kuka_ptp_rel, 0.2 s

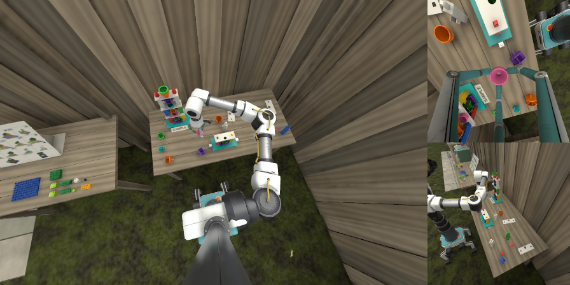R joints 90 26 -80 90 -95 98 115, 538 -17 196, 0 0 -100, -62 79 0, 39, tips 0 -26 199, 23 13 199, -22 13 199. Torso joints 282. Base. Camera 114 -17 1081, 35 -8 -93, -23 -97 0

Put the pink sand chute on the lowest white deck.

PTP_REL {A1 -0.53, A2 6.61, A3 0.48, A4 5.24, A5 0.43, A6 0.08, A7 -1.68}
GRIP(23.9)
SET_thumb({thumb_x 0.0, thumb_y -0.4, thumb_z 1.0})
SET_index({index_x -1.0, index_y 1.2, index_z -0.3})
SET_middle({middle_x 0.4, middle_y 1.3, middle_z 0.8})
